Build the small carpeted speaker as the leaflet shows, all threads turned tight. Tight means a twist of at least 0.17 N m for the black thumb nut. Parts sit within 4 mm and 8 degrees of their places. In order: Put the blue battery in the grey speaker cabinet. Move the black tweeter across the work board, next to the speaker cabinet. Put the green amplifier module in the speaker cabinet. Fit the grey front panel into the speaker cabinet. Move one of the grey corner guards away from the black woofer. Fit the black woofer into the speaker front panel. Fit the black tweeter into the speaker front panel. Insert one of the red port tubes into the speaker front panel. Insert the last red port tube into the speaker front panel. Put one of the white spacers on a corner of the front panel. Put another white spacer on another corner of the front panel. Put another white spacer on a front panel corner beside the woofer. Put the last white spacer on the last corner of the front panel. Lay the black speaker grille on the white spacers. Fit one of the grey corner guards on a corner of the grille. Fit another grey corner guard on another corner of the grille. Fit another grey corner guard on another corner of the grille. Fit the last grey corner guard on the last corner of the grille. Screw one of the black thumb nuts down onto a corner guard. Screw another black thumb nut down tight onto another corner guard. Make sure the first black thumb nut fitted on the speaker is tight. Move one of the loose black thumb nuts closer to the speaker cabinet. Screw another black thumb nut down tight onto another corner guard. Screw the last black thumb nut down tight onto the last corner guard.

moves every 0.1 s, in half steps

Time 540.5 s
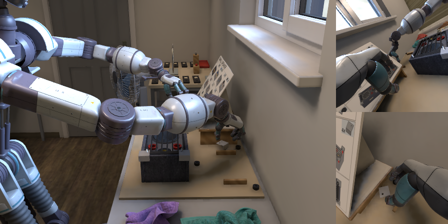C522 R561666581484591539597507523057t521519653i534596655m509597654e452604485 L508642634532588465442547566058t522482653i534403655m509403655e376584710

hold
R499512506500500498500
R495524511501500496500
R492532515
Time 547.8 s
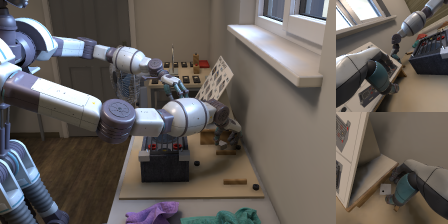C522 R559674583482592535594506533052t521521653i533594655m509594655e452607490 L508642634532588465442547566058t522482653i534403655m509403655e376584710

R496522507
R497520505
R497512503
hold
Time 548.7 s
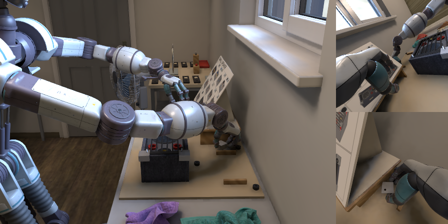C522 R559677585482592535594506533043t521526653i533589655m509590655e451608492 L508642634532588465442547566058t522482653i534403655m509403655e376584710

Rt500504500i500495500m500495500
Rt500501500i500498500m500499500
Rt501505499i500497499m500499499
Rt501510498i500495499m500498499
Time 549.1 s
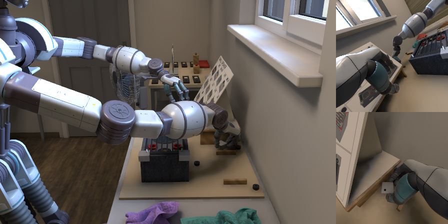C522 R559677585482592535594506533039t521528653i534587655m509587654e451608492 L508642634532588465442547566058t522482653i534403655m509403655e376584710

Rt501511498m500496499
Rt501511498i499492498m500495499
Ri499490498
Rt502510498m500497499
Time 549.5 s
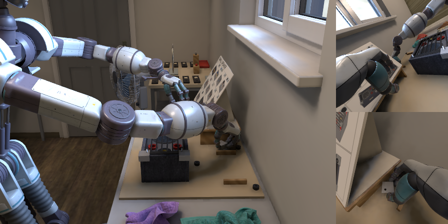C522 R559677585482592535594506533034t521531653i534588655m509582653e451608492 L508642634532588465442547566058t522482653i534403655m509403655e376584710

Rm500499500
R500498500t502508498i499492498
R501492496t502507499m500501501
R500482492t502506499
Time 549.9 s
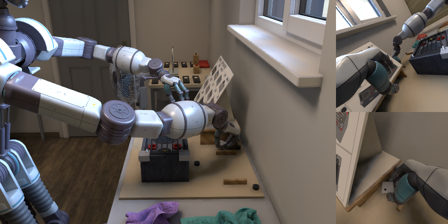C522 R559677584482592535594506533033t521531653i534587655m509581653e451608491 L508642634532588465442547566058t522482653i534403655m509403655e376584710

R501476488i498493499
R501476486m500501500e505484479
R501476486
R501478488t502506499
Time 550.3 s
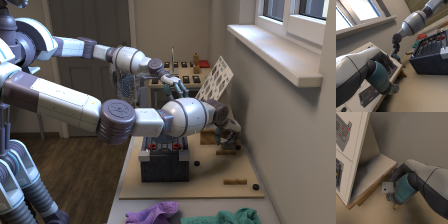C522 R559672582482592535594506533034t521530653i533588655m509582654e452606487 L508642634532588465442547566058t522482653i534403655m509403655e376584710

R500486494
R500494498
hold
hold
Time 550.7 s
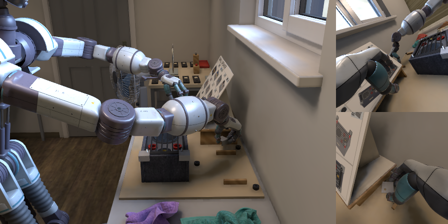C522 R559670581482592535594506533035t522530653i533588655m509583654e452605485 L508642634532588465442547566058t522482653i534403655m509403655e376584710

hold
R505474487
R510446476
R501420478500494500500
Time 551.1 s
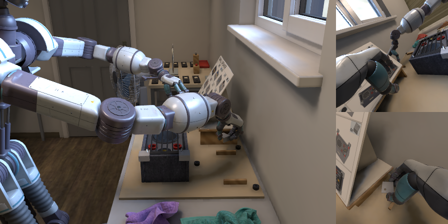C522 R560662578482592535594505533035t522530653i533588655m509583654e453603483 L508642634532588465442547566058t522482653i534403655m509403655e376584710

R482412489500486498500
R468400496500480498500e508462452
R461390499501474496500e508458452
R452384501501468496500e506458458
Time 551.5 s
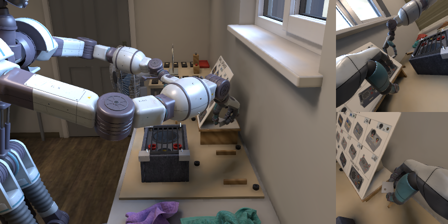C522 R553641577480593532588502548035t522530653i533588655m509583654e454595473 L508642634532588465442547566058t522482653i534403655m509403655e376584710

R444390502501466496500e503466464
R432396508501464496500e502470467
R422406514503460497500e501474471
R411420519503460497500
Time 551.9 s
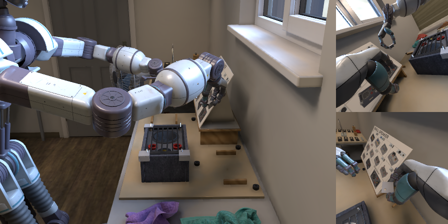C522 R538620578476593527572498569035t522530653i533588655m509583654e455589465 L508642634532588465442547566058t522482653i534403655m509403655e376584710

R400440522503460497500
R394472529503460497500
R395510532503462497500
R418556533502466499500e487544501
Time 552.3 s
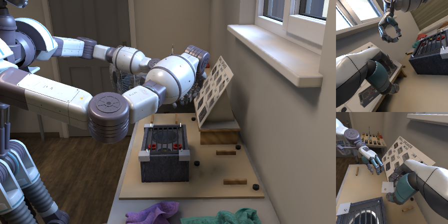C522 R516617584474594521551494586035t522530653i533588655m509583654e453591461 L508642634532588465442547566058t522482653i534403655m509403655e376584710

R448588528502468499500e488552516
R481608520504472499500e488556530
R505610514504476499500e490552539
R515588506502484500500
